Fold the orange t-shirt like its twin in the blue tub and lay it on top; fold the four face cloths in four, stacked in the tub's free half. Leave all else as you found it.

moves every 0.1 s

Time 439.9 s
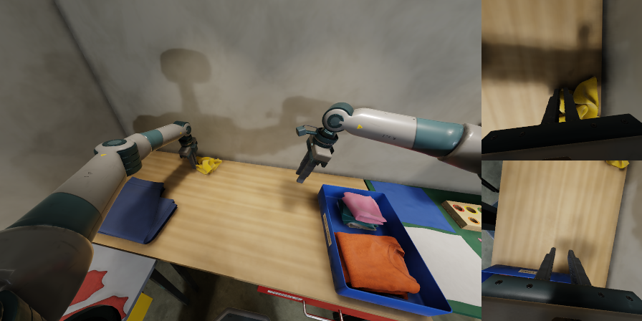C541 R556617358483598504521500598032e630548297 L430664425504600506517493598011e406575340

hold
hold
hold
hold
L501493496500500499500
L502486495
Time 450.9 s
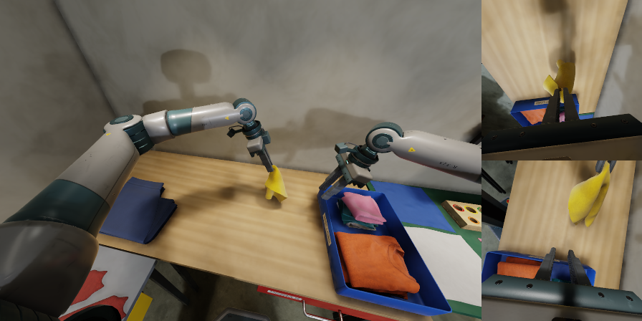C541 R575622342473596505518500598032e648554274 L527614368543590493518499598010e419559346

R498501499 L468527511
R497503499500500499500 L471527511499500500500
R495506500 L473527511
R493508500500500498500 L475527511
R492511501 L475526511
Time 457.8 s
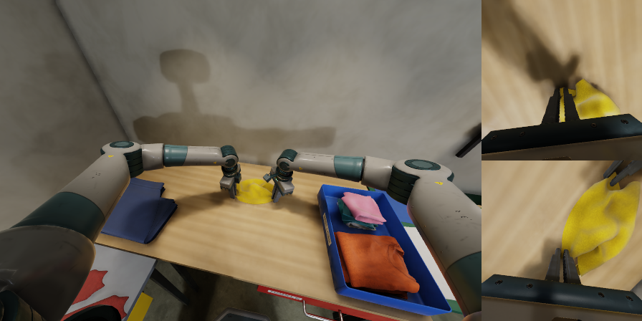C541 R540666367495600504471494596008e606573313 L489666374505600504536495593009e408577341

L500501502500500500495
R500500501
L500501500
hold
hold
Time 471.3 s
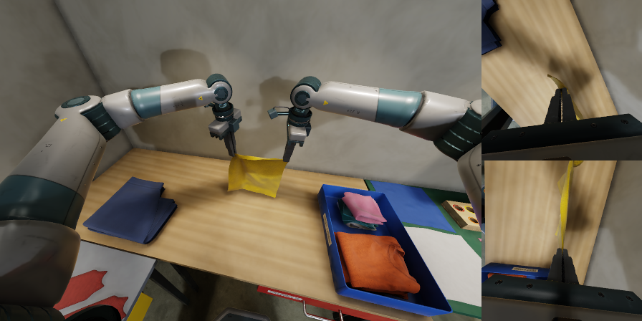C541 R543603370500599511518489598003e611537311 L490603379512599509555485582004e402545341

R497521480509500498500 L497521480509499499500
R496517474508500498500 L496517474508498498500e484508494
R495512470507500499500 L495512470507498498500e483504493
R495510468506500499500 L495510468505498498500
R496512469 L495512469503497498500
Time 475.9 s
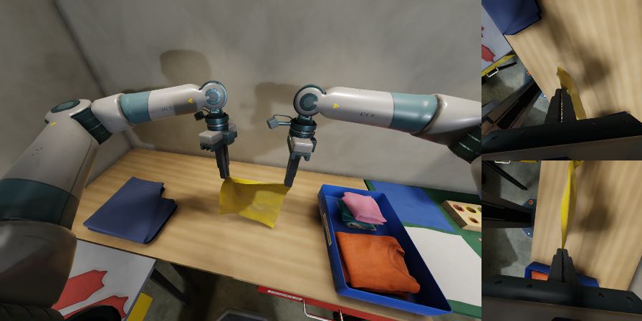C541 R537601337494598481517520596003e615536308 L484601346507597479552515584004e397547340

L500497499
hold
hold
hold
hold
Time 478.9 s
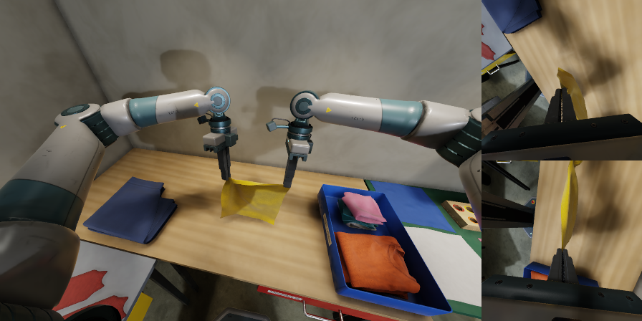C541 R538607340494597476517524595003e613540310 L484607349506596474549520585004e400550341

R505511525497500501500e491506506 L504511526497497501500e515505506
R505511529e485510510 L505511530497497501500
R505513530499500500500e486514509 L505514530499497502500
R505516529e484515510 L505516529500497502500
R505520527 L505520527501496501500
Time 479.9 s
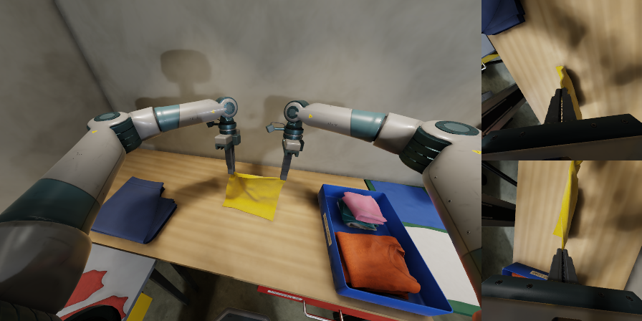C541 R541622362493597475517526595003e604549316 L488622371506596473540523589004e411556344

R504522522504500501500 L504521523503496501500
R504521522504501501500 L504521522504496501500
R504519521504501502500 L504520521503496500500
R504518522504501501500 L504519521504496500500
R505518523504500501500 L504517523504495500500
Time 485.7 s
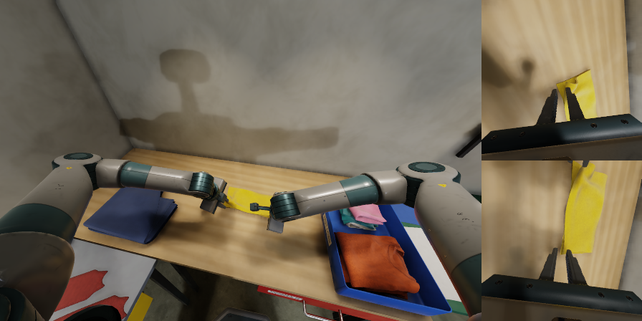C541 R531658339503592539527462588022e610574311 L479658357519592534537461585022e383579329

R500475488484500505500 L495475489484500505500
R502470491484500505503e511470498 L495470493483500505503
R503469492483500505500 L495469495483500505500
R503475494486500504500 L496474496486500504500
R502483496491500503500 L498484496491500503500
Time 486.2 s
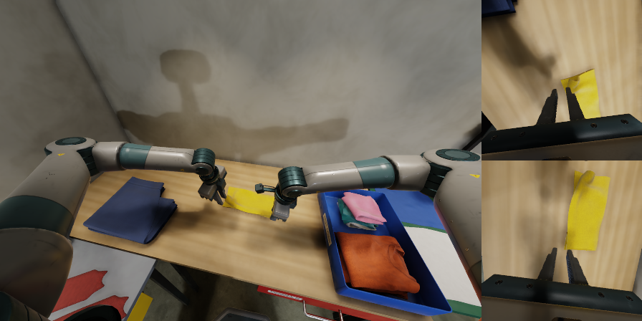C541 R531648336497598519529483594025e614563310 L477648354513598513538482591022e385568333

R500492497
hold
L500498499
hold
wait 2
R501499500498507501503 L499498499499499500505
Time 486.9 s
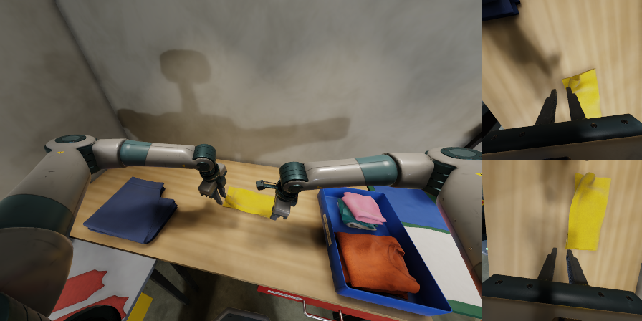C541 R531647336496599516529486595025e615562309 L477647354512599511539485591025e386567333

R501499501497514502505 L497496499499498500511
R501499503496520503500 L493492500498497501500
R501500505496522503500 L490489499498497501506
R502500508497522503500 L486485500498496501500
R502499510497522503505 L483483500498496501506
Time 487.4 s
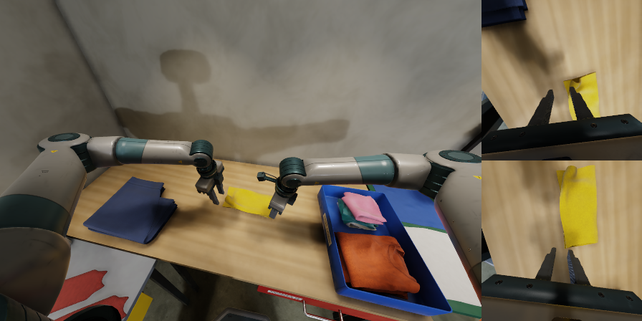C541 R531647338496599512554492584035e615564309 L473643354511599509535488593048e384565332

R503499511496522503500e498502501 L481481500498496501500e486486493
R503499513496523503503 L480480500498497501506
R502499514496522503500 L479479500498497501500
R502499514497522503500 L479479500498496502506
R502499513497522503500 L480479501498496502500
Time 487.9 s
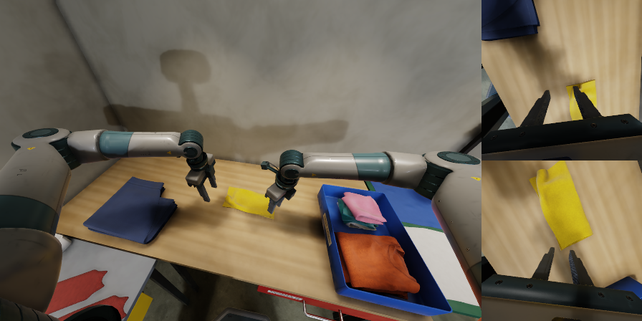C541 R532647344495600508577499564038e615565309 L465636355509599507530491595060e378560329

R502499512497523503504 L481481500498496501507
R502500512497522502500 L481482500498497501500
R502501512497522502500 L481483499498497501507
R502503512497522502500 L481483499498498501500
R502505513497523502503 L480482499498498501506
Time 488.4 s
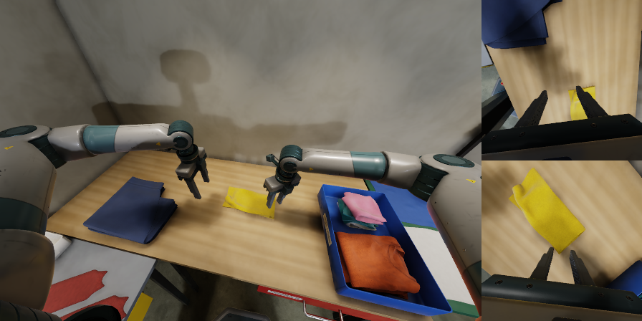C541 R533648349494600505593504537045e614567309 L457629355508600505526494596080e372556325

R503506513497523502500 L480482500498498501500
R502507513497522501500 L481482499498498501507
R503508513497522501500 L481483499498498501500
R502509512497522501504 L482484499498498501507
R502508511498522502500 L484485499498498501500
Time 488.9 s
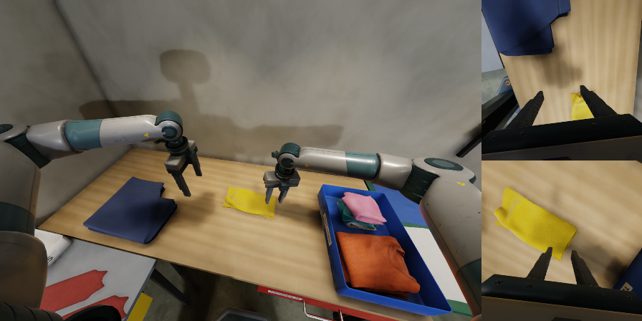C541 R534651354493600503600507507049e612570310 L450622355507600502524496597093e367553321

R502507509498523502500 L486487498498498501506
R501505507498523502500e498505500 L490490498498498501500
R501504504498521502500 L493493498498498501500
R501502502498515501500 L496495499498498501500
hold
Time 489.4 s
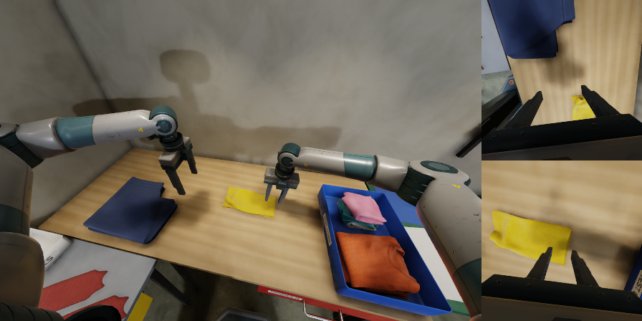C541 R534653357491600502597509479049e611573310 L446620355506600499521499598099e365551319

hold
hold
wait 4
L502499498
hold
hold
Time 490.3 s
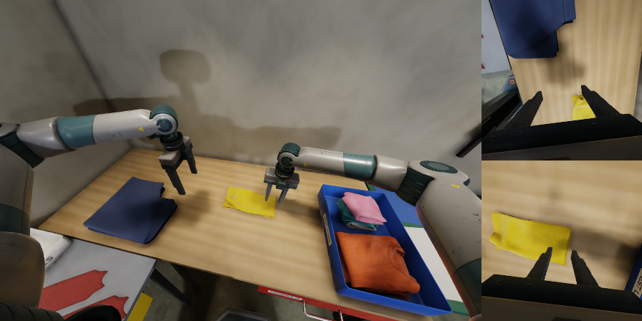C541 R534653357492600501597509478049e611573310 L446619355505600499521500598099e365551319

hold
L501499499
hold
R500500499
R500506499
R500513499500500500503
R500523499
R500530499
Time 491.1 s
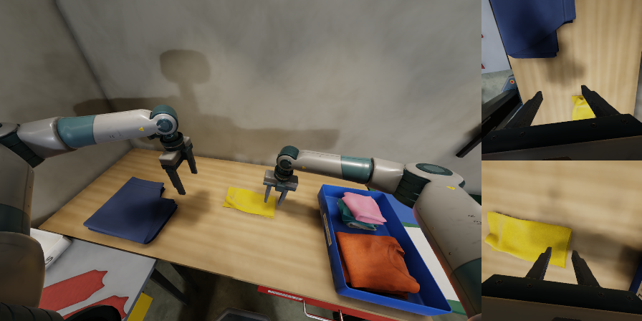C541 R534658357492600501597508478052e610575310 L446619355505600499521500598099e366551320

R500531499
R500526499501501499500
R500516500
hold
R500502499501500500500
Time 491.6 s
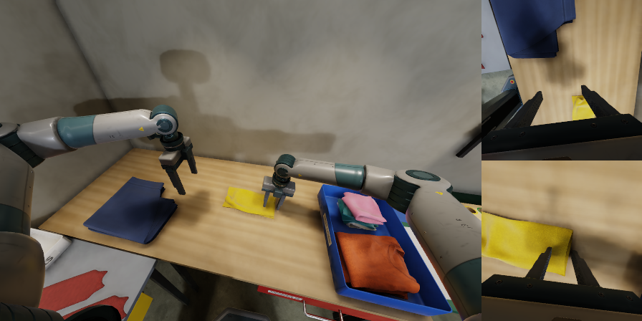C541 R534666357493600502597508477052e608580310 L446619355505600499521500598099e366551320

hold
hold
R498501499500500501490
R496501500500500502480
R495501500500500503500
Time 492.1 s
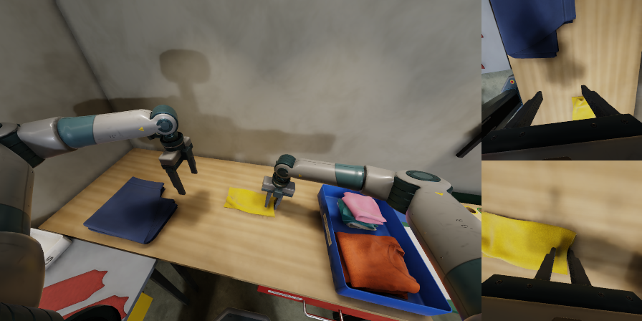C541 R533666358491600502597509477032e608580310 L446620355505600499521500598099e366551320

R494501500501500503490
R493501500501500504500
R493501500501500505490
R492501500501500505500
R493501500
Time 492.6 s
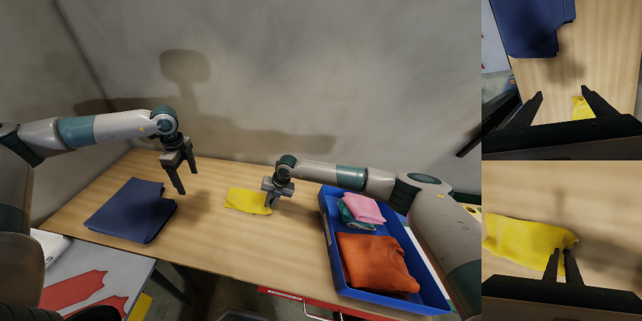C541 R530666358485599504596515477015e609582309 L446619355505600499521500598099e366551320

hold
R497501499
hold
R499501499500500501493
R500501499500500501493
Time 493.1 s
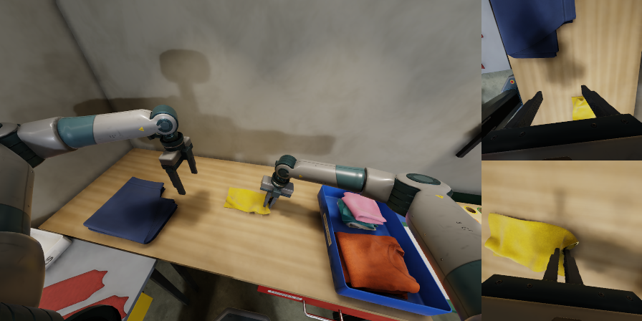C541 R529666359484599504596516477013e609582309 L446619355505600499521500598099e366551320

R500502499500500501494
R500501499500500500494
R500501499500500500494
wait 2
R499494499
R497485499
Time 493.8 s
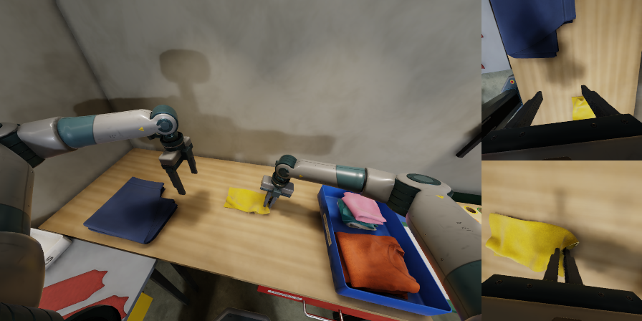C541 R529665359484599504596517477012e609582309 L446619355505600499521500598099e366551320

R494474500
R492464501
R490460501e495477509
R488459501
R486460502
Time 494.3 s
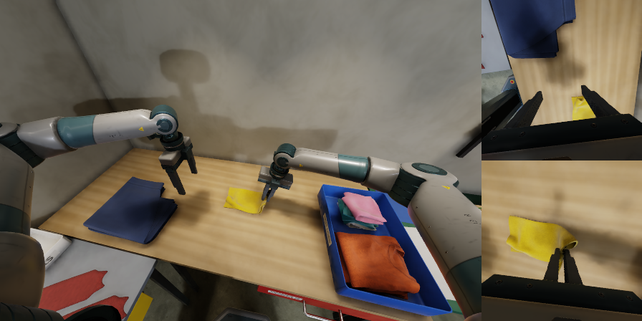C541 R525652359484599504596517477011e608575311 L446619355505600499521500598099e366551320

R484460503500500499500
R483459503
R484459503499500498500
R487459502
R490460502
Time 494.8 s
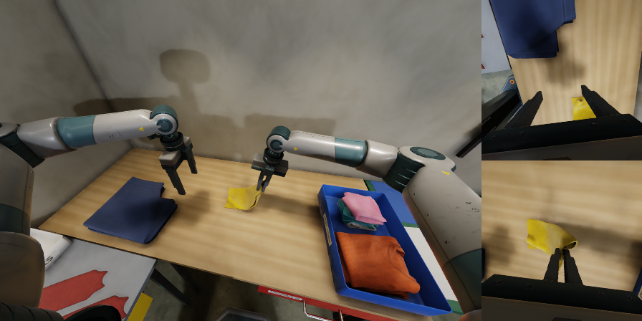C541 R519636361486599503596515477011e603566316 L446620355505600499521500598099e366551319

R495460501500499498500
R499460500
R502459499500499498500
R504459499499499498500
R504460499499499498500
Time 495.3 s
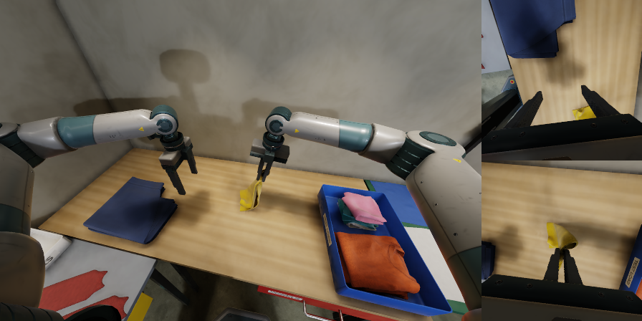C541 R519620361488599503597512478011e601557317 L446619355505600499521500598099e366551319

R505461499499499497500
R506463499
R507464499500499497500
R510467498
R513468498
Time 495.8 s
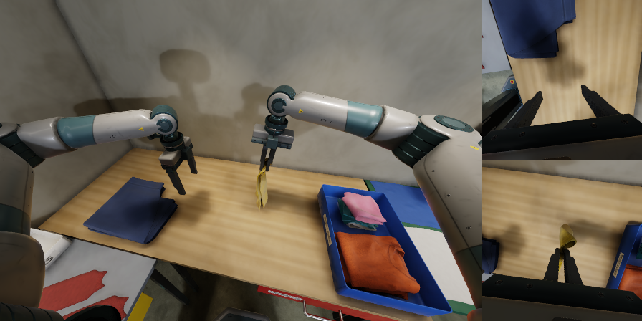C541 R521606361492600502597509479011e600547318 L446620355505600499521500598099e366551319

R520469497499500499500
R526469496499500499500
R533471494
R536472493500500498500
R541475493
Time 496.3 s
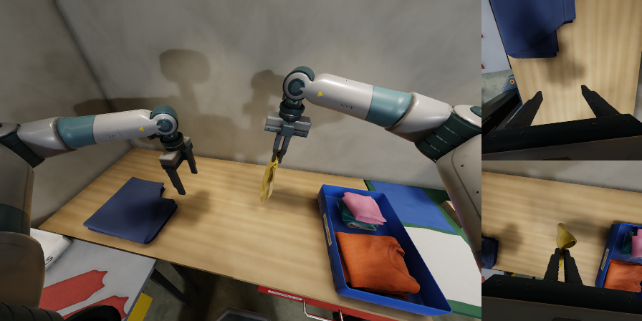C541 R532595360493600502598507479011e607541314 L446619355505600499521500598099e366551319

R542477493e526486483
R543480493499500499500
R543484493499500499500
R542488493
R542490493
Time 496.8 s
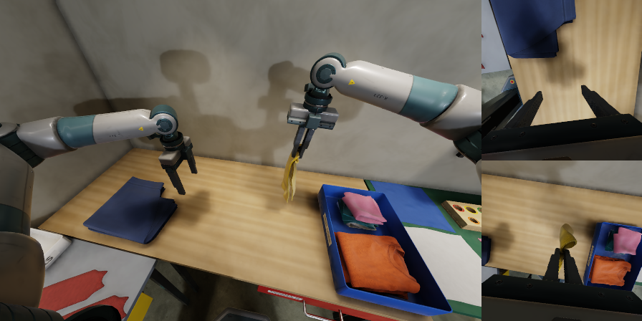C541 R548588358494600501598506479011e618537307 L446619355505600499521500598099e365551319

R543492492
R544493492500499500500
R545494492
R545494492
R546495492
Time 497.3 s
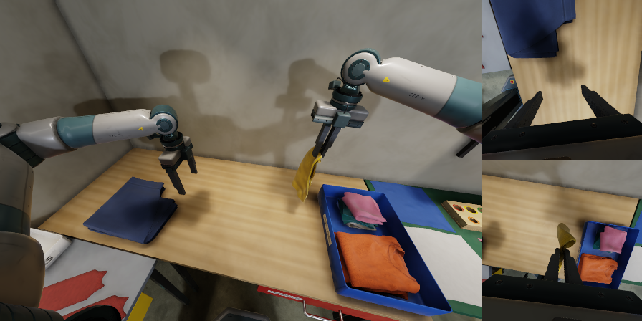C541 R566585355494600501598506480011e629537298 L446619355505600499521500598099e365551320

R545496493500500501500
R544497493
R544498493500499501500
R544499492500499501500
R545500492501499501500
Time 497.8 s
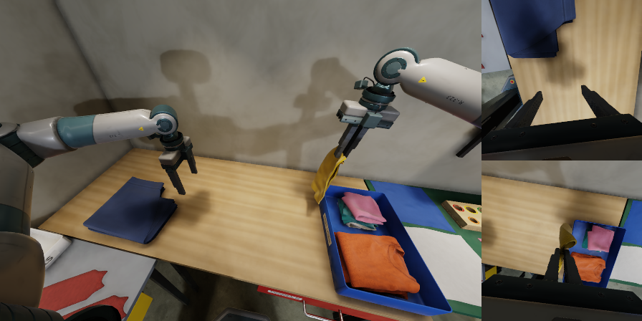C541 R583585352492600501598508481011e638539288 L446619355505600499521500598099e365551320

R546501492501500502500
R547502492501500503500
R545503492e520505472
R541503492501500503500
R533503494501500503500
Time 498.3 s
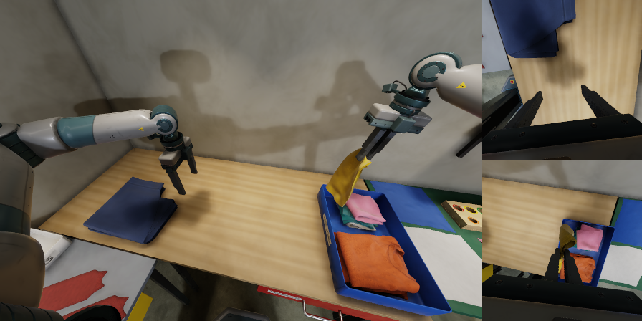C541 R601586350489599502598512481011e647542276 L446620355505600499521500598099e365551320

R524502495
hold
R506500498500500501500
hold
hold
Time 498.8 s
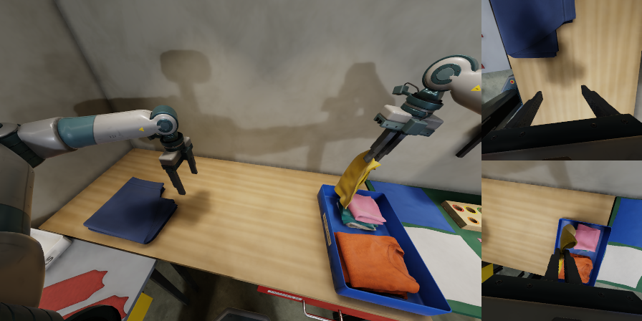C541 R606587349486599503597514481011e649543272 L446620355505600499521500598099e365551320

hold
hold
hold
hold
hold
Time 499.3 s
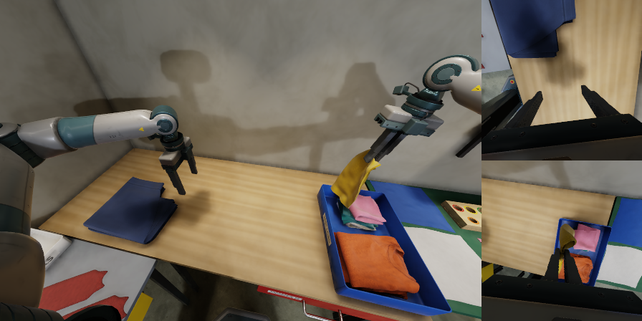C541 R606587349486599503597514481011e649543272 L446620355505600499521500598099e365551320

hold
hold
hold
hold
hold
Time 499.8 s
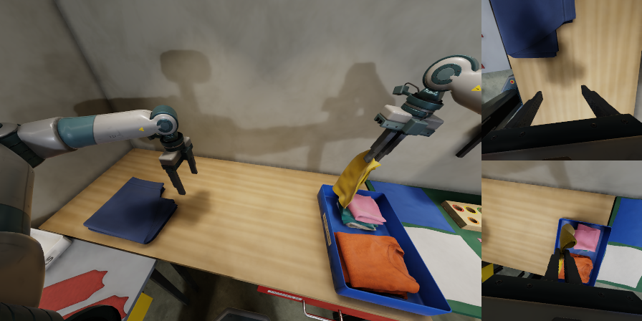C541 R606587349486599503597514481011e649543272 L446620355505600499521500598099e365551320

hold
hold
hold
hold
hold
